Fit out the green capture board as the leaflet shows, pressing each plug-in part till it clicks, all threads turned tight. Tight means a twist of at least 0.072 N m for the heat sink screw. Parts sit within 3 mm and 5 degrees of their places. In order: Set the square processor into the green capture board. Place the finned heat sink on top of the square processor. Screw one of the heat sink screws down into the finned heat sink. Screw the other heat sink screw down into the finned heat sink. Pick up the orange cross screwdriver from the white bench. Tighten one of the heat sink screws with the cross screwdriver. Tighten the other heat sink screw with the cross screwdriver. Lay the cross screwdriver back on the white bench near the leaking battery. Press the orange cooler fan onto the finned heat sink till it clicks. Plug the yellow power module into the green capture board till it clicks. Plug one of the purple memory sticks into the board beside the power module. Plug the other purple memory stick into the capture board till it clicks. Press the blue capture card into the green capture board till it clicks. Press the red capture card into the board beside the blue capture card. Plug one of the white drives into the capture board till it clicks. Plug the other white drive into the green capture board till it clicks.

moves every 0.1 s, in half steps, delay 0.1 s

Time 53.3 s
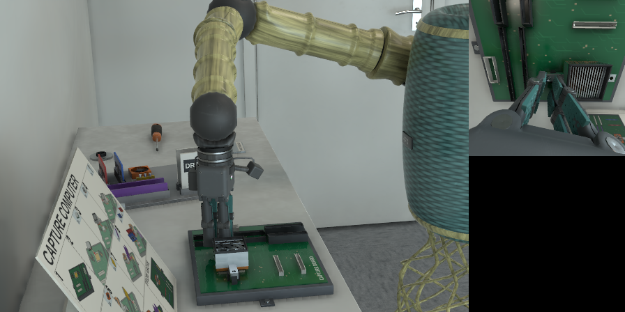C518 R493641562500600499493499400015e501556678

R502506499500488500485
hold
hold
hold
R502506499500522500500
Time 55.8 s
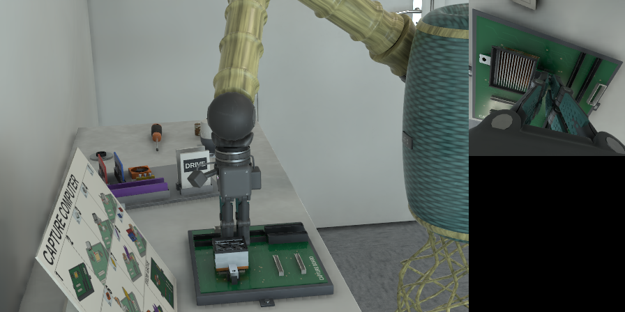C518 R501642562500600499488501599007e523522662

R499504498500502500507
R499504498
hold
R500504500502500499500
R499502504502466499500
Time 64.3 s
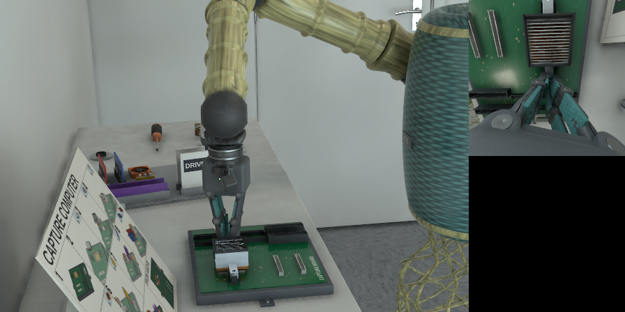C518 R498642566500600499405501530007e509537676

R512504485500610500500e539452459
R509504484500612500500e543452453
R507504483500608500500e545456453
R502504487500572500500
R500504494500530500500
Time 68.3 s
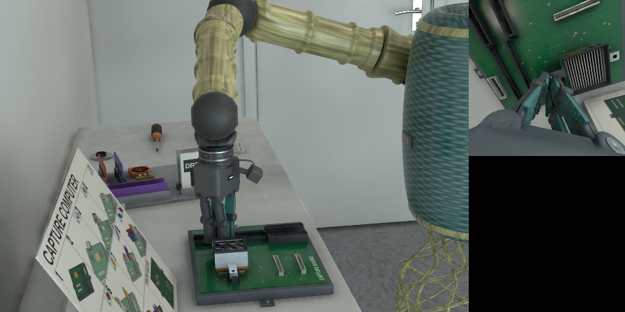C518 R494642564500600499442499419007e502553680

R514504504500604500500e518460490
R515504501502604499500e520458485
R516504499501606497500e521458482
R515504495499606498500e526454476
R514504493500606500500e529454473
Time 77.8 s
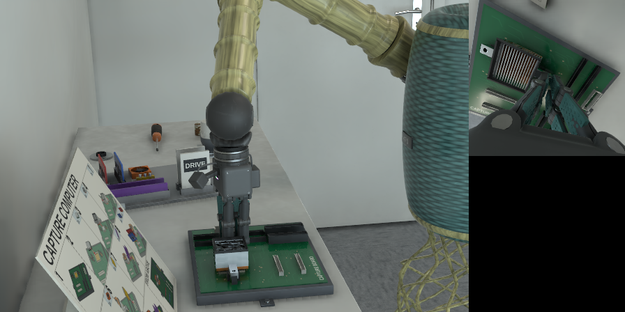C518 R501642563501600499473501596007e518527666

hold
R501504497500500500510
R501504497500498500507
hold
R502504499
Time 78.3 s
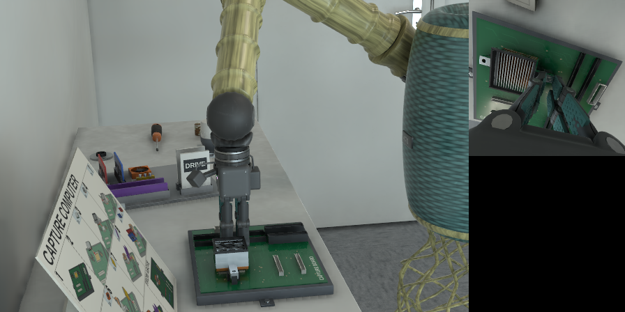C518 R501642562500600499488501599015e519526665

hold
hold
R502492499
R503476501
R500452506500496500500
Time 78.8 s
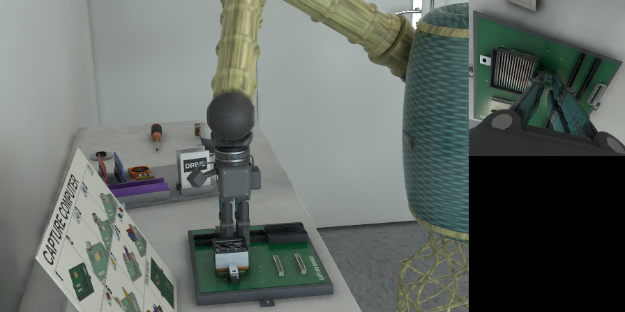C518 R501641562500600499488501599014e519525665

R496434518500492500500e505474539
R489426548500484500500e498472568
R482428576500478500531e498470592
R477438599500474500500e495474609
R477452610501472497500e494484618
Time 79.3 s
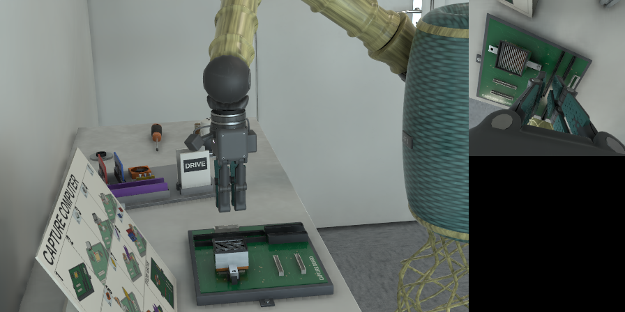C518 R500626569500600499479501598014e521518680

R473466617501468497500e495494620
R472474622502466499500e496500624
R472478622502466499500e499508625
R472484622502464499500e502514622
R472492622502462499500e506520623
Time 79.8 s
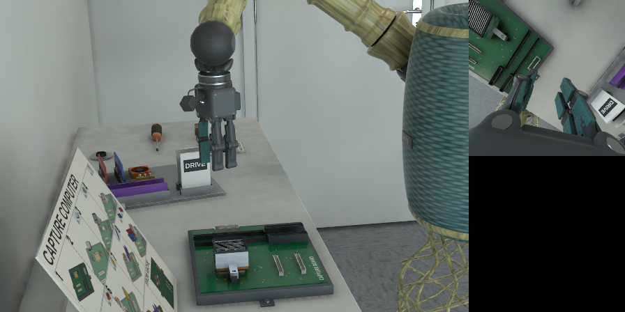C518 R493615603500600499449501586045e520516713

R473496624502462499500e510524621
R473500624502462499500e513530618
R471504624502462499500e519534616
R471508624503464501500e522538613
R473512624503464501500e526542607
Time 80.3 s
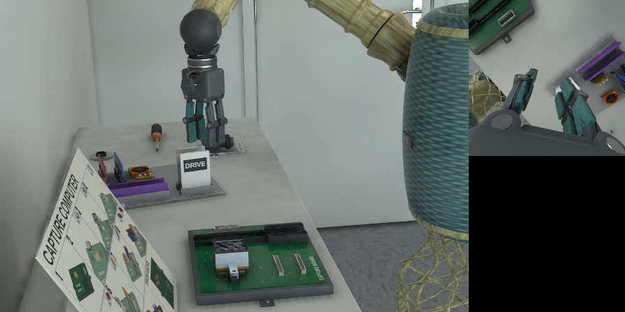C518 R485614637501600498422501563045e524524746

R472518622502466499500e529544602
R474526621502468499500e531546597
R474532615502470499500e533546590
R477538605502472499500e531548576
R481546587503478501500e523546562
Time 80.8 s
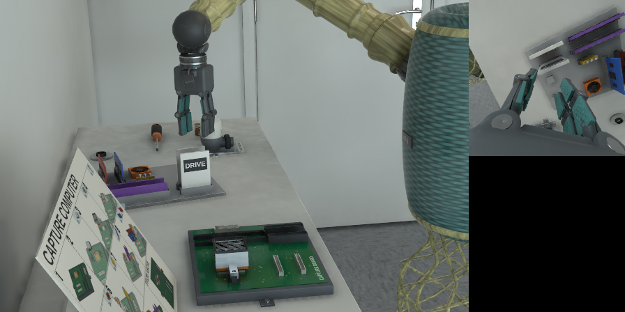C518 R479619670500600499407501536045e533536774

R485548567503482501500
R490548544502486499500
R494544525500492500500
R498534511501496502500
R499522504
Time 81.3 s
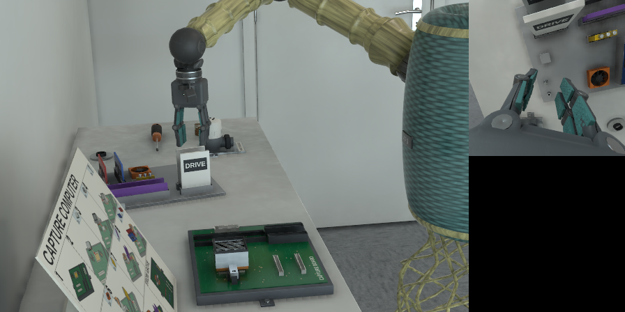C518 R475631686501600499402501521045e537546786

R499510498500498500500
hold
hold
hold
hold
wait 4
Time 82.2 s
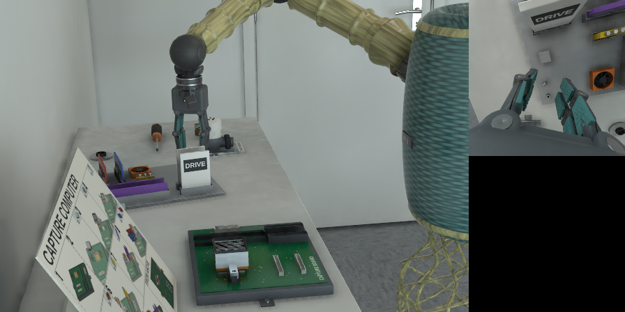C518 R475635687500600499402500519045e536547786

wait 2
R500510500502500499474
R500522500e493510498
R500532500e492518501
R502536499
R502532499
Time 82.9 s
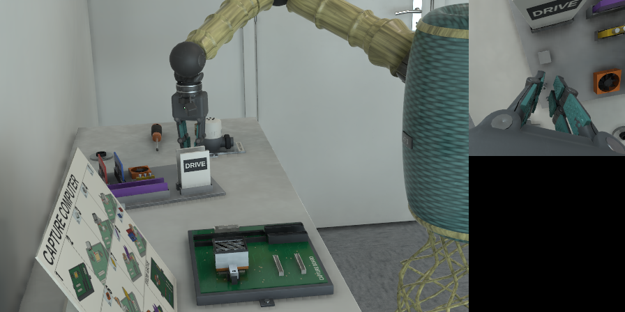C518 R475640687501600500402501519019e535549785

R499524498
R499518498
R502512499
R502506499
hold
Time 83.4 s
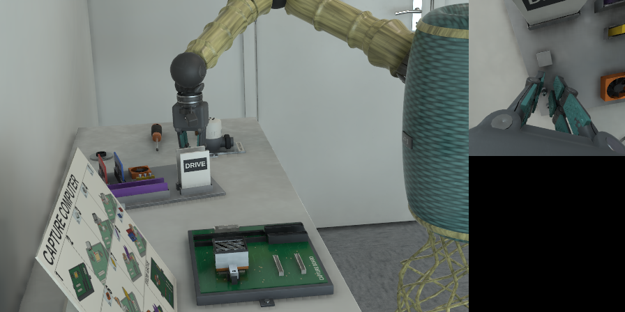C518 R475646687501600500402501519019e533550784

R500500500500502500481
hold
R500498500500500500500
hold
R501500497
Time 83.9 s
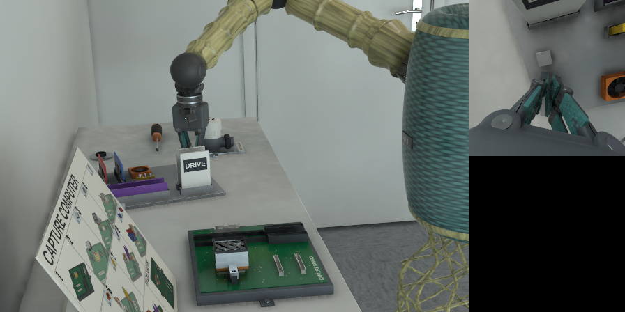C518 R475646687501600500402501520007e533550785

hold
hold
hold
R500484500
R499468498e509492507
R500444494e509484501
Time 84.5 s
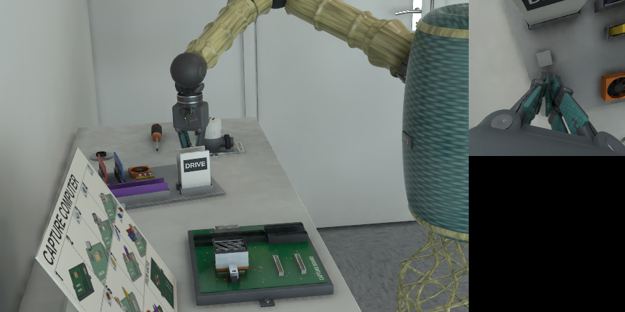C518 R475645687501600500402501520007e534550785

R500428481500502500500e508470493
R498416452500504500500e493458468
R496416421e478452442
R494426396500504500500e466450421
R496440385500506500500e460454408
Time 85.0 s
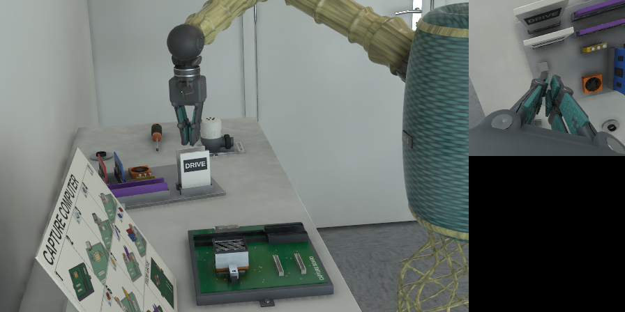C518 R474628680500600499402500522007e533541778

R498452378500506500500e457460401
R501462373500506500500e460466395
R504472372498506501500e463470394
R508476370498506501500e467474393
R511482371498506501500e470478390
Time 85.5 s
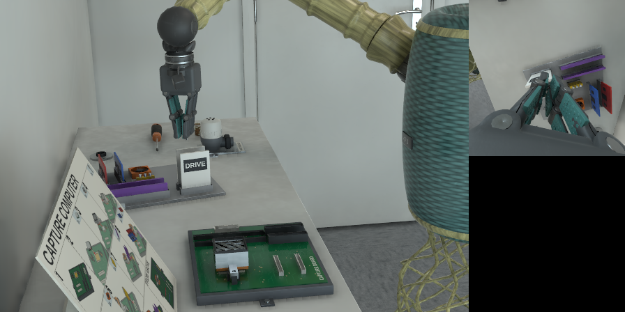C518 R473613644501600500404501527007e521530751

R512486369498506501500e474484388
R516490368498508501500e478488387
R518494369498508501500e484492385
R521498372498506501500e488494386
R526502373498506501500e492500384
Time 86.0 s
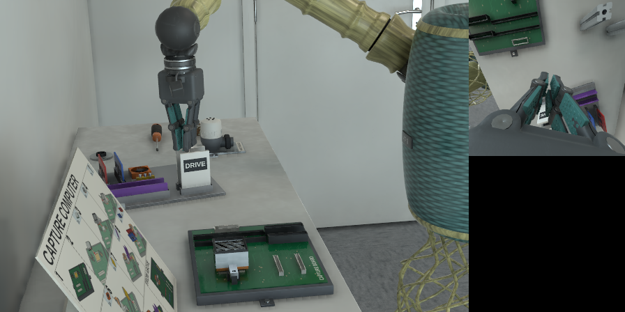C518 R476609612501600500406501533007e514526719

R528506372499506503500e496504383
R530510373499508503500e500508384
R533514374498508501500e504512384
R535518376498506501500e507518385
R536526378498506501500e511522386
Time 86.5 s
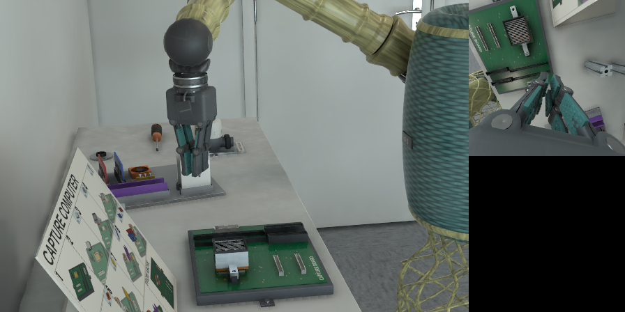C518 R484611573501600500408501540007e513527686

R539532381498506501500e516526387
R539540387498506501500e518532392
R538546396e519538400
R532554415499504503500e516540416
R526558434
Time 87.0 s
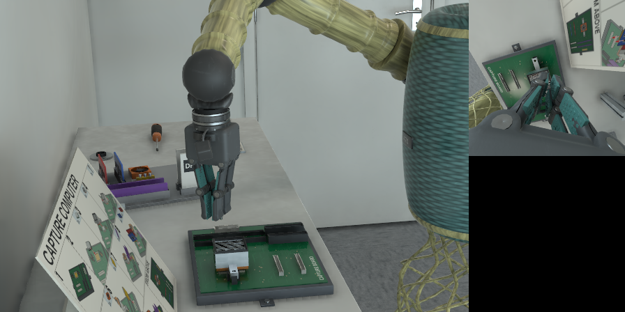C518 R495620541502600500410501544007e517535655

R517556458498502501500
R509550478498502501500
R501538491
R499524498
R498510501
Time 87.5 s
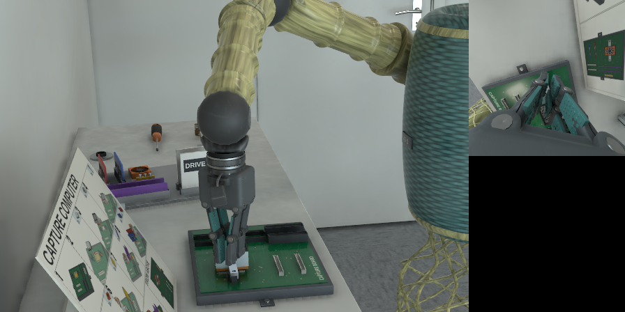C518 R499634530501600500411501546007e519543643

hold
hold
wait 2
R501500502
hold
hold
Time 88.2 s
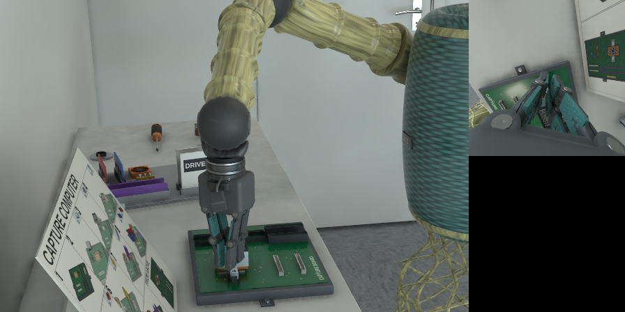C518 R499636530501600499411501546007e519544643

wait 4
R500504500
R498508501
R498508501
R500506500
R501506502e495508498
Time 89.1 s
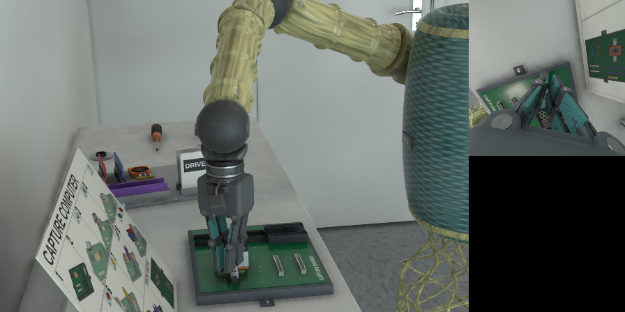C518 R498637530501600499411501546007e519544643

R501506502e492510503
R500506500e497506499
hold
R502502499
hold
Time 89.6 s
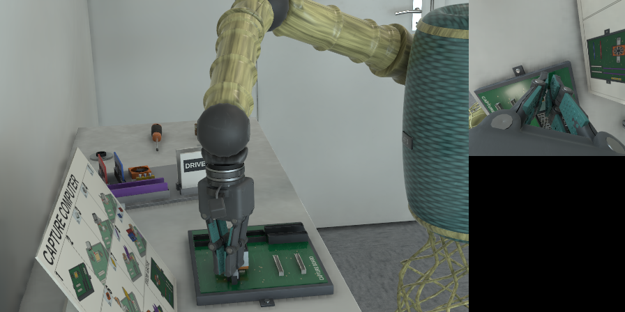C518 R498639530501600499411501546007e518546643

hold
hold
R500502500
R500504500
R500508500
R500510500
